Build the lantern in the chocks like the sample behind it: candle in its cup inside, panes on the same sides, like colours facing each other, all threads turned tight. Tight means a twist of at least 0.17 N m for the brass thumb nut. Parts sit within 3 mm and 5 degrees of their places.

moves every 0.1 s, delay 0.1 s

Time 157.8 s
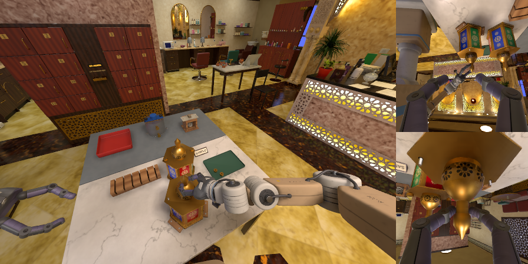C539 R487628324435557551437498422023t500481646i500520647e592589295 L407600288579557522473500596049t500533646i500468647e357546215

R513487490t500490500i500509500
R514477488i500505500
R513466489e504475516
R507459493499500500500e491461531
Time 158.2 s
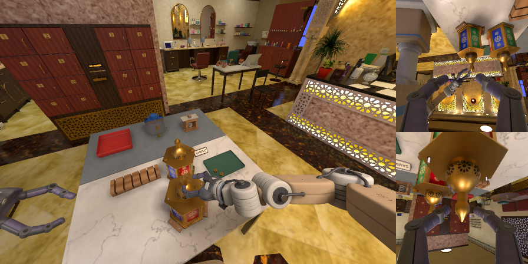C539 R492620320435557551437498422041t500471646i500529647e596586296 L407600288579557522473500596049t500533646i500468647e357546216

R503458497e477448538
R502466501e476449532
R503479501
R503488500500500499500
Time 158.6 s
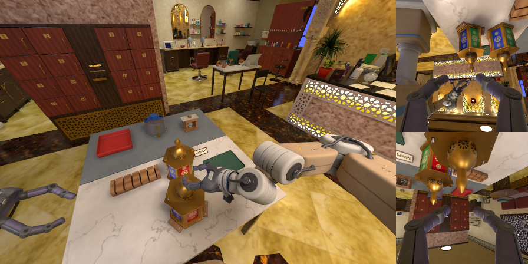C539 R493605319435557550438498422042t500470646i500529647e591568308 L407600288579557522473500596049t500533646i500468647e358546215

hold
hold
hold
B500500501
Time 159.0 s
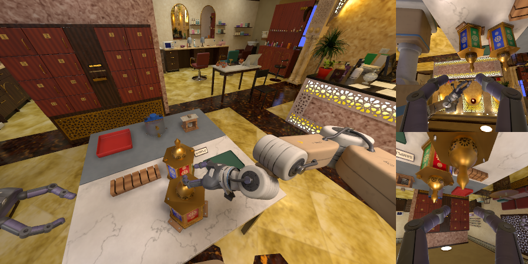C539 R493603319435557550438498422042t500470646i500529647e588563310 L407600288579557522473500596049t500533646i500468647e357546215

B500500508
B500500522
R501498498 B500500537
B501500549
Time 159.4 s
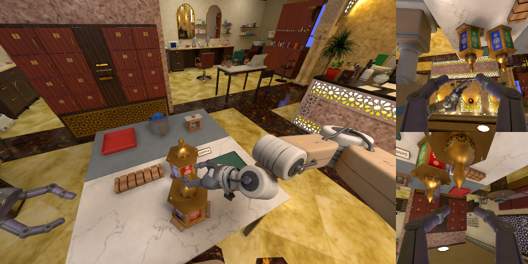C539 R493603319435557550438498422042t500470646i500529647e589563309 L407600288579557522473500596049t500533646i500468647e357546217

B501500561
B501500568
B501500569
B500500567
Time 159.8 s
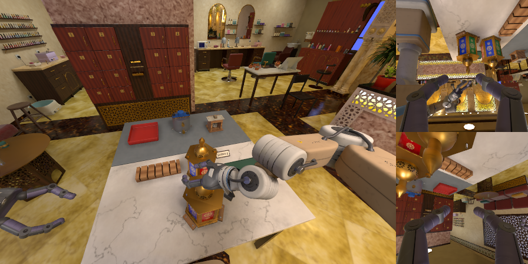C539 R493603319435557550438498422042t500470646i500529647e590562308 L407600288579557522473500596049t500533646i500468647e357546219

B500500564
B501500554
B501500543
B500500527
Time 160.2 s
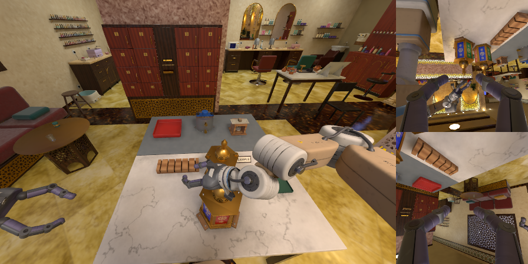C539 R493603319435557550438498422042t500470646i500529647e589562309 L407600288579557522473500596049t500533646i500468647e357546218

B500500512
hold
hold
hold
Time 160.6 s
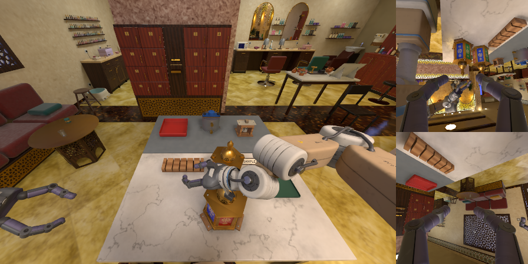C539 R493603319435557550438498422042t500470646i500529647e588562311 L407600288579557522473500596049t500533646i500468647e357546215

hold
R501500498 L501500499
R501506498e499518498 L501506499e500509502
R502515499e498532496 L502515499e500518502
R502522499e499538495 L502521499e500523502
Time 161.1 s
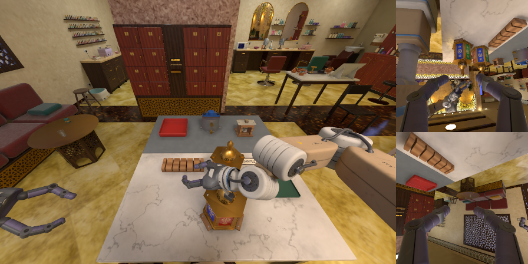C539 R493603319435557550438498422042t500470646i500529647e588565310 L407600288579557522473500596049t500533646i500468647e357546216

R501523499e500539494 L502523499e500523502
R501521499e499535495 L501521499e500522502
R501517499e496527499 L501517498e500522501
R501509499e495516501 L501509499e500516501
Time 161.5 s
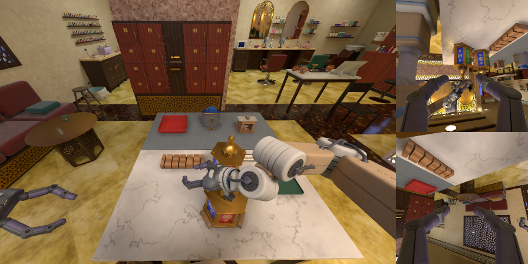C539 R493604319435558550438498422042t500470646i500529647e588571308 L407601288579557522473500596049t500533646i500468647e357546216

Re496508500 L502502499e500507502
hold
hold
hold
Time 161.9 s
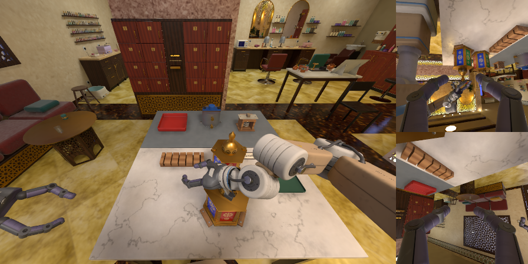C539 R493603319435557550438498422042t500470646i500529647e586572308 L407599288579557522473500596049t500533646i500468647e357546215

L501499499
R504497502499499499500
R509495508498498497500e514485502
R517492516497496495500e525476501
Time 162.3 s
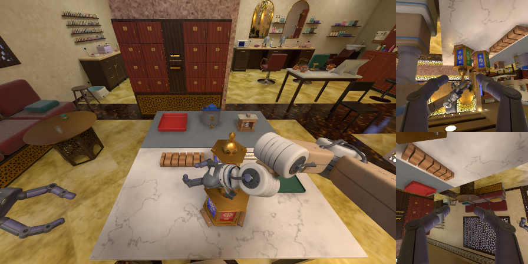C539 R494602320436559549438498421042t500470646i500529647e587571308 L407600288579557522473500596049t500533646i500468647e357546215

R526489524495493492500
R534493530493490490500
R542501535491488487500
R548508536491486485500
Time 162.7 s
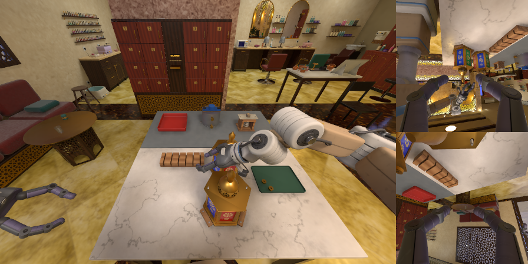C539 R506600332440571536448499415042t500470646i500529647e599561307 L407600288579557522473500596049t500533646i500468647e357546215

R548513533492486484500e507479500
R549518529493487484500e500475504
R549523525494487484500e495472506
R549526520496487484500e491475507
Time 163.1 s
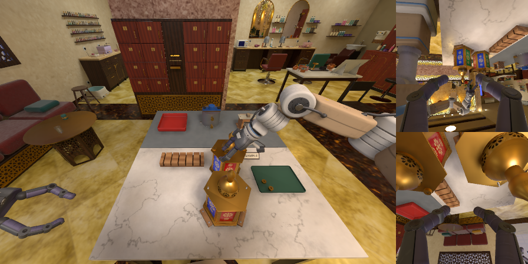C539 R527608346453587515466498406042t500470646i500529647e604551305 L407600288579557522473500596049t500533646i500468647e357545215

R550528518497487483500e484479508
R550529514498488483500e483488509
R550530511499488483500e482492508
R550533507499488483500e482498508
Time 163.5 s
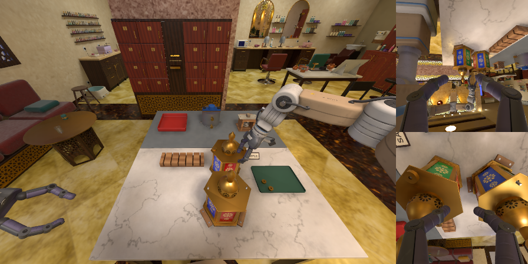C539 R550621353473596503485499401042t500470646i500529647e600543308 L407600287579557522473500596049t500533646i500468647e357545215

R547536504500489484500e485507507
R543540501501490486500
R542544499502490487500
R540545497502490487500
